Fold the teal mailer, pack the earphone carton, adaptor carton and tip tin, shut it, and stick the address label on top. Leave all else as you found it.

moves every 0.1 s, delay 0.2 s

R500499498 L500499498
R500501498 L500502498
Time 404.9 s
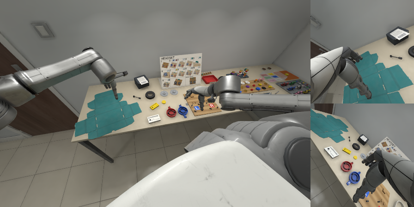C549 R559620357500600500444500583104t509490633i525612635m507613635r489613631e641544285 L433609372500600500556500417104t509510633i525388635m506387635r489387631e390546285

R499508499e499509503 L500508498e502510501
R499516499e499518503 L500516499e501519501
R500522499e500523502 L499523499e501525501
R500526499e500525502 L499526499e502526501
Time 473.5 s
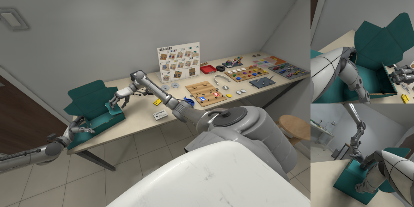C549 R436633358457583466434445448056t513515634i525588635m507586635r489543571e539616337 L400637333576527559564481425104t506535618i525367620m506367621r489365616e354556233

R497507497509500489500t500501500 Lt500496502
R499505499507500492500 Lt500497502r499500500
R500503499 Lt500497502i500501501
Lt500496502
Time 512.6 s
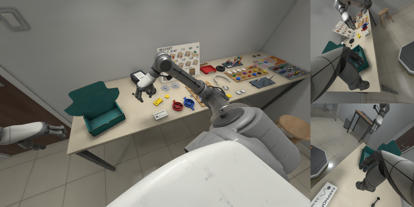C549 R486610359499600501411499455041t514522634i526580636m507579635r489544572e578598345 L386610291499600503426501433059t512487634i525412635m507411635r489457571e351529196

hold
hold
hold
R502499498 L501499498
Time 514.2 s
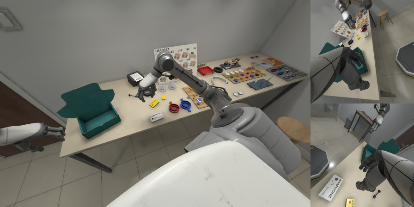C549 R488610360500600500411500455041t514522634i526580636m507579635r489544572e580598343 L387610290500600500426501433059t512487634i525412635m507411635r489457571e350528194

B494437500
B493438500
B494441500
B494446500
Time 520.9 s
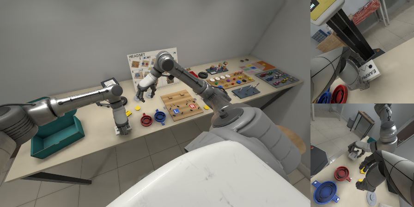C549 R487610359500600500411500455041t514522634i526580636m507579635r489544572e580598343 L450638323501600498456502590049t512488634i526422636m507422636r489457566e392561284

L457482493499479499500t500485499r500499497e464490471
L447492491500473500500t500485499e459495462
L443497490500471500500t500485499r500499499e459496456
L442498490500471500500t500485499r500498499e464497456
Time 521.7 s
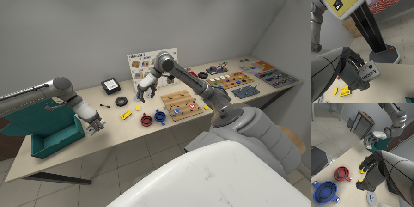C549 R487610359500600500411500455041t514522634i526580636m507579635r489544572e581598343 L414624319502600499411502545049t512488634i526423636m507422636r489453560e364549256

L442498490500471500500t500485499e484494461
L442499490500471500500t500485499e487494464
L442498491500471500500t500485499
L443497492500471500500t500485499i499507499
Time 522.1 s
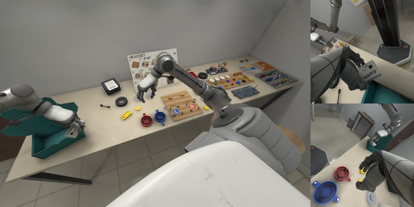C549 R487611359500600500411500455041t514522634i526580636m507579635r489544572e581598343 L389624315503600500400503502049t512488634i526423636m507422636r489453560e355547237

L444498491500471501500t500485499
L449504491500474501500t500485498e495499479
L457508493501478501500t500485498e497500486
L475506496501487501500t500485498
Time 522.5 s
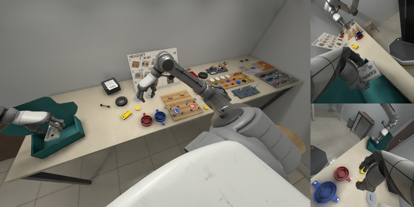C549 R487610359500600500411500455041t514522634i526580636m507579635r489544572e581598343 L363623311503600500409503459049t512488634i526423636m507422636r489453560e351545223

Lt500485499
Lt500485499
L502499500500500501500t499485499
Lt499485499
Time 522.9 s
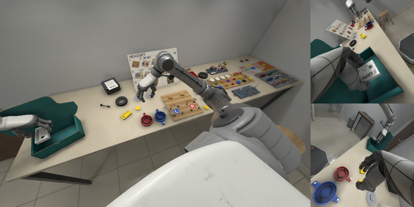C549 R487610359500600500411500455041t514522634i526580636m507579635r489544572e581598344 L351625310502600501420503440049t512488634i526423636m507422636r489453560e350545218

Lt499485499
Lt499485498
Lt499485498
L502499500t499485498
L503499500t499485499
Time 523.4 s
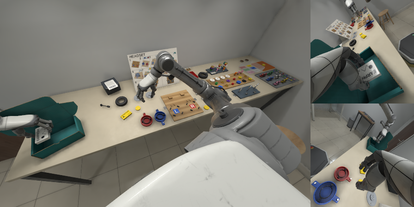C549 R487610359500600500411500455041t514522634i526580636m507579635r489544572e581598344 L351625310502600501420502440049t512488634i526423636m507422636r489453560e350545218

Lt499485499
Lt499485499
Lt499485499m500507498
Lt499485499
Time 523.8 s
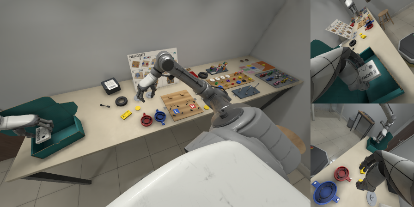C549 R487610359500600500411500455041t514522634i526580636m507579635r489544572e581598344 L352625310501600501420502440049t512488634i526423636m507422636r489453560e350545218

L501511500t499485498
L501532500t499485498
L502544500t499485498
L501541500500499500500t499485499e504523512
L501530500t499485499
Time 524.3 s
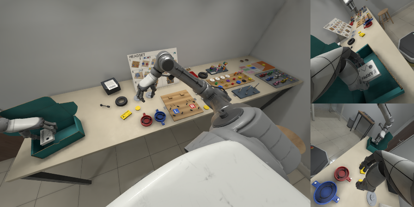C549 R487610359500600500411500455041t514522634i526580636m507579635r489544572e581598344 L352634310502600501420502440049t512488634i526423636m507422636r489453560e350549220

L502519500t499485499
L501512499t499485499
L501508499t499485499
L501506499t499485498
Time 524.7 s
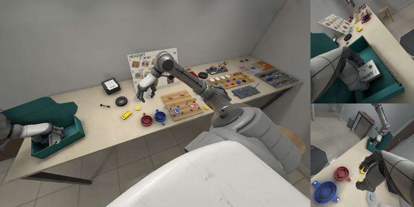C549 R487610359500600500411500455041t514522634i526580636m507579635r489544572e581598343 L352647311502600501420502440049t512488634i526423636m507422636r489453560e352557223

Lt498485498
Lt498485498
Lt498485499
Lt498485499
R510500502t500497500i500503500m500503500 Lt499492500i500503499m500503499
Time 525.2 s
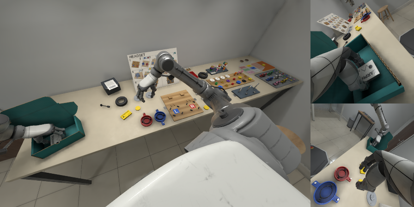C549 R487610359500600500411500455041t514522634i526580636m507579635r489544572e581598344 L352649311501600501420502440049t512488634i526423636m507422636r489453560e352559224

R528503508t499494500i500507500m500507500 L500499499t500500499i500500501m500501500
R541505513t498491500i500509500m500510500 Lt500501500i500499500m500499500
R545505515t498489500i500510500m500511500 L501497499
R544504515500501500500t498490500i500510500m500510500e527495485 L501491499t500500501i500499499m500499499
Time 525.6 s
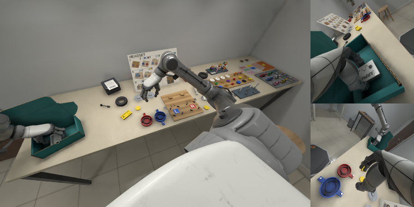C549 R495611361500600500411500455050t513518634i526584636m507584635r489544572e586597342 L352649311501600501420502440052t512490634i526422636m507422636r489453560e352559224

R543505514m500506500 L500481499t500501500i500498500m500499500
R543505513 L500468499t499504500i500495500m500495500e497481497
R544505514 L501455499t499506499i500489500m500489500r500502505e497475494
R544505514 L507453502500497500500t499504500i500488500m500489500e497472491
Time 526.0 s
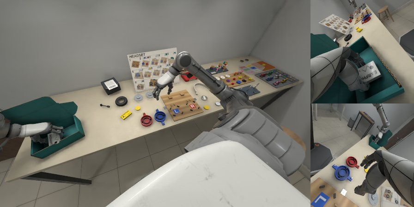C549 R514613368499600500410499456072t511507634i526596636m507595635r489544572e599594334 L352643311502600501420502440055t512491634i526420636m507420636r489453560e351556222

R544505514500501500500 L518460507500491499500t500501500r500501506e498474494
R543505514 L531474514500483500500t500497501r500501506e499476497
R542504514 L543489520500476501500t501496500r500501505e501476504
R538504512 L547498521500475500500t501496500r500501504e504473514
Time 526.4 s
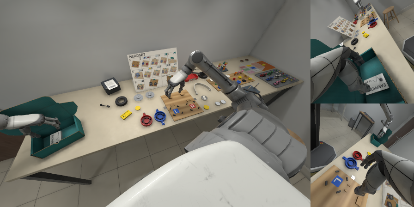C549 R533616375498600500410498457073t511506634i526596636m507595635r489544572e609591327 L357625313501600501427502432071t511496634i526408636m507409636r489455566e350544219

R532504510 L543500519501478499500e505477518
R526503509 L537499516501481499500t500498500e504488516
R525503508 L536500514501483499500i500501500e501511511
R529503509500501499500e508489498 L542502516501480500500
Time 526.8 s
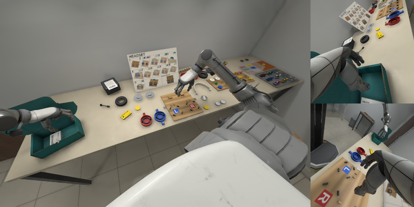C549 R548618380498600500410498457073t511506634i526596636m507595635r489544572e613588323 L375624322500600501454501411067t512491634i526407636m507408636r489456571e351533222

R535503510e512479498 L546502520501476500500
R539503512e509482499 L551500524502473500500
R542505513500500500500e504489501 L554500526502470501500
R542505514e506482502 L556501526502469501500
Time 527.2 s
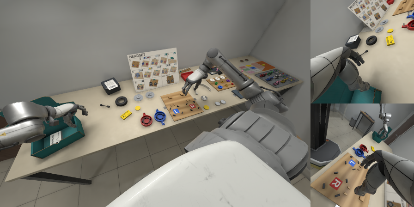C549 R562620385498600499409498458073t511506634i526596636m507595635r489544572e618583321 L394624331501600500485501401066t512490634i526408636m507408636r489456571e352544228

R543505514e505479505 L557501526501470500500
R543504514500501499500e500486508 L556500526501470500500
R542504513e497489509 L556500526500470501500
R537507511e497486510 L556502525500471501500
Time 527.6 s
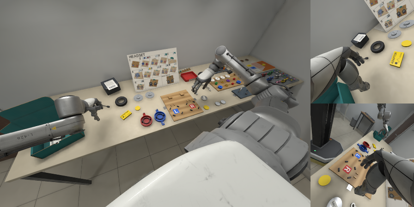C549 R581623392498600499409497458073t511506634i526596636m507595635r489544572e620576321 L417624342500600502530502405066t512490634i526408636m507408636r489456571e360560249

R530511509e494492511 L554502523500472501500
R520517505e492503509 L544510518500477501500
R509522502e491510507 L530519512500484501500
R503525500 L515529505500491501500
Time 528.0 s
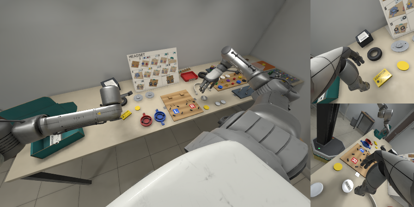C549 R596627397497600499409497459073t511506634i526596636m507595635r489544572e619571325 L440625353499600502567502425066t512490634i526408636m507408636r489456571e383569275

R499525499 L504535501
R498519498 L500527499
R499507498501500500500
L500500498
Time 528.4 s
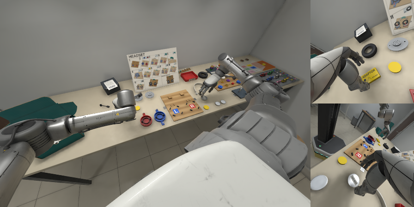C549 R597639397498600499409498459073t511506634i526596636m507595635r489544572e616576326 L446638355498600501575502434066t512490634i526408636m507408636r489456571e396578282

hold
hold
hold
hold
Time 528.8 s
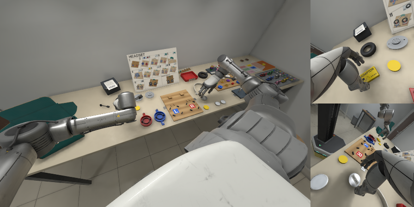C549 R597640397498600499409498458073t511506634i526596636m507595635r489544572e615577326 L446639355498600501575502433066t512490634i526408636m507408636r489456571e397580281

R498498499 L498499498
L498499498
R498498498
hold
hold
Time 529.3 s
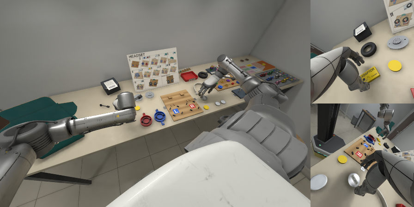C549 R597640397498600499409498458073t511506634i526596636m507595635r489544572e615577327 L446639355498600501575502433066t512490634i526408636m507408636r489456571e396580281

R502511499i500502500m500499500 L499512500i500499500m499501500e505504501
R504523499t501503500i500498500m500496500 L499524502500499500500t501496500i500503500m499504500e508509500
R503524499500501500500t501504500m500495500 L499525502t501495500m500505500e509511500
R502518498m500495500 L500518500i500503500m500505500e506509499
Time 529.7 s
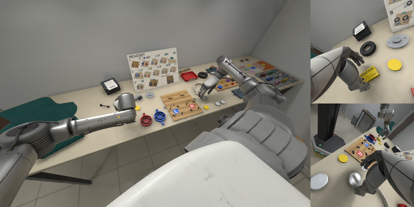C549 R597643398498600499409498458073t511506634i526597636m507595635r489544572e615579327 L445643356498600501575502434066t512490634i526408636m507409636r489456571e397580281

R500508498t501504500i500497500m500495500 L500509498t501496500i500504500m500505500
Rt501504500m500495500 Lt501496500i500504499m500506499
R500501498i500497500m500495500 Lt501496500i500505499m500505499
Rt501504500i500497500m500495500 Lt501496500i500505500m500505500
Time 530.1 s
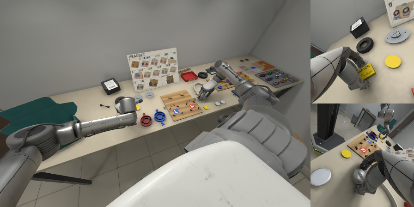C549 R598650398498600500409498459065t512510634i526593636m507588635r489544572e612582328 L445650357498600501575502434055t513485634i526413636m507415636r489456571e399584281

Rt501505500i500497500m500495500 Li500505500m500504500
Ri500496500m500495500 Lt501495500i500504500m500504500
Rt501505500i500496500m500495500 Li500505500m500505500
Rt501505500i500496500m500495500 Lt501495500i500504500
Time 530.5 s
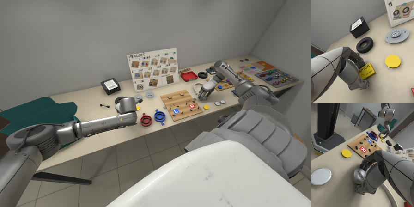C549 R598650398498600500409499459058t512511634i526589636m507582635r489544572e612582328 L445650357499600501575502434048t513485634i526419635m507422635r489456571e399584281

Ri500495500m500495500 Lt501494500i500504500m500504500
Rt501506500i500494500m500495500 Li500505500m500505500
Ri500494499m500495500 Lt501494500
Rt501506500i500493499m500495500 Lt501493500i500504500m500505500
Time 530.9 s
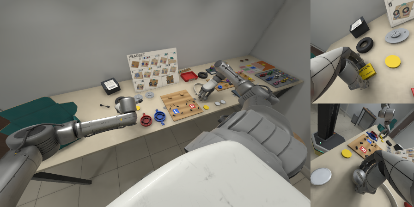C549 R598650398498600500409499459051t512512634i526584636m507575635r489544572e612582328 L445650357499600501575501434042t513484634i526424635m507427635r489456571e399584281

Rt500501500i500494500m500499500 Li500505500m500505500
Lt500498500m500499500
R499500498i500496500 L499500499i500505500m500499500
R499493498i500494500 L499494499t501491500i499501500m500503499
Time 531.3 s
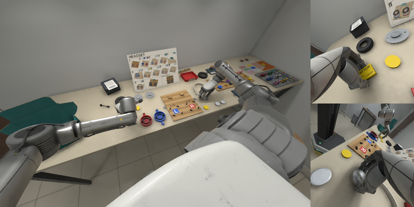C549 R598650398498600500409498459046t512513634i526576635m507573636r489544572e612582328 L445649357499600501575501434037t513484634i526430635m507431636r489456571e399584281

R500483498t500503500i500499500m500499500 L499484499t501486498i499503498m500506498r500500497
R500468498t501509500i500498499m500496499r500500499 L499470498t502482498i499505498m500508498
R499457497t501514499i499496498m500494498r500500497 L499460497t501484497i499507498m500508497r500500497e494481505
R494453495t501516498i499493498m500493497r500500497 L496454494500502500500t501486498r500500497e488475503
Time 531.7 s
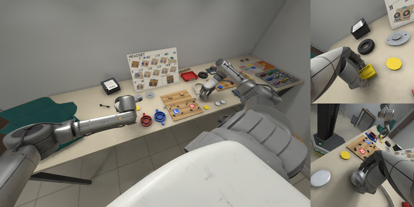C549 R598645397498600499409498459045t512512634i526574636m507573636r489544572e613581327 L445645356498600501575502434035t513482634i526430635m507430636r489456570e398583280

R485455493t501515498r500500497 L491454490500507500500t501486498r500500497e479473497
R470466489t501515498i499492498m499492497r500500497 L480464478500515500500t501486498m499508497r500500497e463476482
R456478484499499500500t501515499m499492498r500500497 L470477467499523500500t501486498r500499497e448478465
R447486480t501515499r500500497 L463485460499528500500t501486498r500499497e442480451
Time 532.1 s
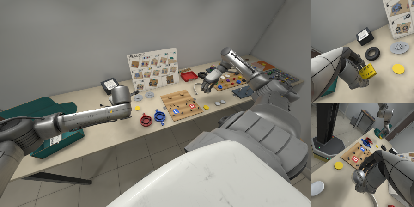C549 R593626396498600500409498459042t513515634i526574635m507572635r489544568e619572324 L442626353498600502570503428035t513481634i526430635m507431636r489456566e391573280

R443490479t501515498i499492499r500501497 L459489456499531500500t501486498r500499497e443480440
R443493479t501516498r500501497 L459490455499532500500t501486498e447477432
R443493480501500501500t501516498r500501497 L460491455499532499500t501486497r500499498e455473428
R443493480501499501500t501516498r500501497 L460491455499532499500t500486497e463469425
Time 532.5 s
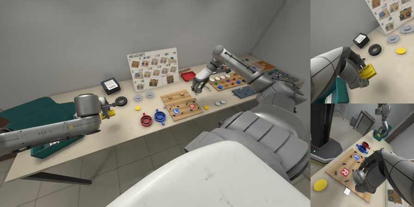C549 R571621388499600499409499458042t513514634i526574635m506572636r489544564e622571321 L427620336498600502534502406035t513481634i525430635m507431636r489455562e368564260

R443492480t501516498 L459491455499531499500t500486498r500499499e472464426
R442492480t501516498r500501499 L459491455498531499500t500486498e481456431
R443492481500500501500t501516498r500501499 L460491456498531499500t500485498e490448440
R449493482t501516498 L463491461499529499500t500485498
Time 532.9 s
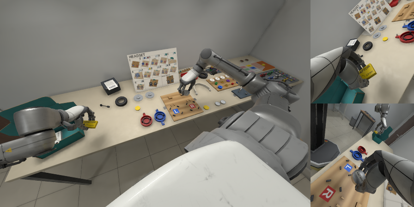C549 R546618380500600500410500457042t513514634i526574636m506572636r489546561e620573324 L410616318499600501487501401035t513482634i525430635m507431636r489454560e352550228

R455494484t501516498 L467492465499525499500t500485498
R457494485t501516498 L469492468499523500500t500485498e507452478
R458494486500499501500t500516498 L470492469499522500500t500485498e507466482
R460494487t500516498 L471493470499521500500t500485498e503491479
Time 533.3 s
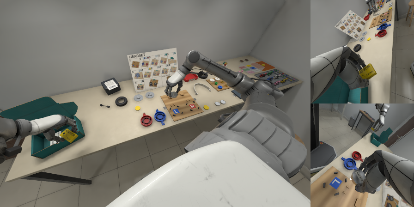C549 R525615373500600500410500457042t513514634i526574636m506572636r489546560e613576331 L395613301500600500448500414035t513482634i525430635m507431635r489454560e350530207

R456494485t500516498 L478494475499518499500t500485498e500506482
R449493482t500516498 L489496486t500485497e499507492
R445492480501500500500t500516498 L496498496499503500500t500485497
R444492481t500516498 Lt500485498
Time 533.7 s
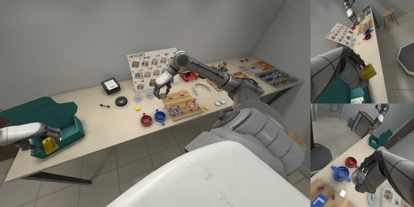C549 R506613367500600499410500456042t513514634i526574636m506572636r489546560e603580339 L385610290500600501427501432035t513482634i525430635m507431636r489454560e352522197

R455493484500499501500t500516498 Lt500485498
R477496491t500516498 L501500499t499485498
Rt500516498 Lt499485498
Rt500516498 Lt499485498
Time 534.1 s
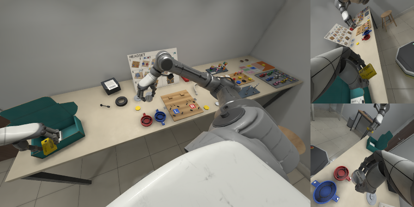C549 R486610359501600500410501455042t513514634i526574636m506572636r489546560e587585348 L384610290500600500426500433035t513482634i525430635m507431636r489454560e352523196

R502499499t500516498 Lt499485498
Rt500516498 Lt499485497
Rt500516498 Lt499485497
R501500500t500516498 L501500500t499485497
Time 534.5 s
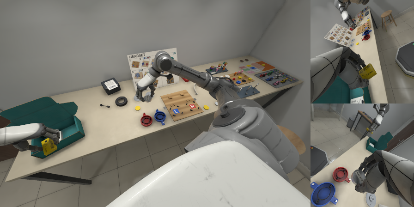C549 R485610359500600500410500456042t513514634i526574636m506572636r489546560e585586348 L384610290500600500426500433035t513482634i525430635m507431636r489454560e352523196

R502500500t500516498 Lt499485498
Rt500516498 Lt499486498
Rt500516498 Lt499486498
Rt500516498 Lt499485498
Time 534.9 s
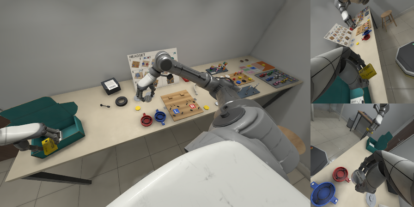C549 R485610360500600500410500456042t513514634i526574636m506572636r489546560e586586348 L385611290500600500426500433035t513482634i525430635m507431635r489454560e352523197

Rt500516498 L498500500t499485498
Rt499516498 L483503510501501500500t499485498
Rt499516498m500493498 L466507521501503499500t499485497
R500500500t499516498 L457510527500503499500t498485497
Rt499516498 L456510528500503499500t498485497e497517532
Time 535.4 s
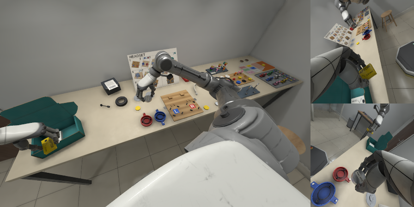C549 R485610360500600500410500456042t513514634i526574636m506572636r489546560e586586348 L381611292500600500426500433035t513482634i525430635m507431635r489454560e351525198

Rt499515498 L458510527501504500500t498486498
Rt499515498m500493497 L461511525501504501500t498486498
Rt499516498 L468520519t498486498
Rt499516498 L477528513500501500500t498485498i500506498
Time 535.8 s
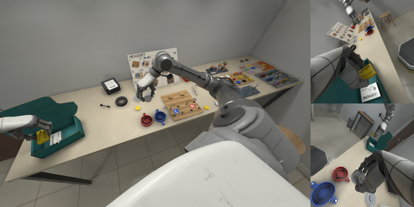C549 R485610360500600500410500456042t513514634i526574636m507572636r489546560e586586348 L363616304502600501422502437035t513482634i525430635m507431635r489454560e350532210

Rt499516498 L488521507t498485498
Rt499516498 Lt498485498
Rt499516498 L501499499501500502500t498485498
Rt499516498 Lt498485498i499505499
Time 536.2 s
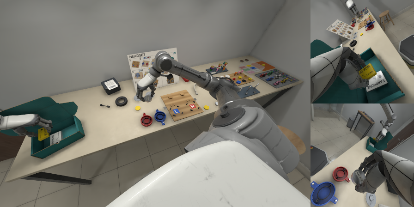C549 R486610359500600500410500456042t513514634i526574636m507572636r489546560e586586348 L352625310503600501421503439035t513482634i526431635m507431635r489454560e351543220

Rt499516498 Lt498485498
Rt499516498 L500501500t498485497
Rt499516498 L501517501t498485497e501508510
Rt499516498 L502534501500501500500t498485497
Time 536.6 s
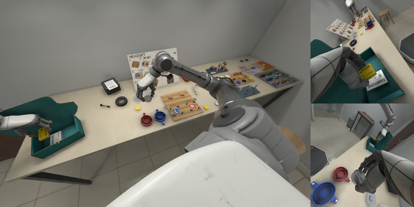C549 R485610360500600500410500456042t513514634i526574636m507572636r489546560e586586348 L352625311502600501420502439035t513482634i526430635m507431635r489454560e350542220

Rt499516498 L502537501t498486498i499506498
Rt499516498 L502530501t498486498
Rt499516498 L502520500t498486498
Rt499516498 L501512499t498485498
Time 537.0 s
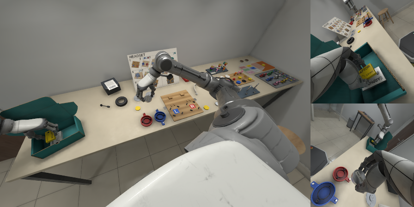C549 R485611359500600500410500456042t513514634i526574636m507572636r489546560e586586348 L352637311502600501420502440035t513482634i526430635m507431635r489454560e351549223

Rt499516498 L501507499t498485498
Rt499516498 L501507499t498485498
Rt499516498 Lt498485498
Rt499516498 L500501499t498485498
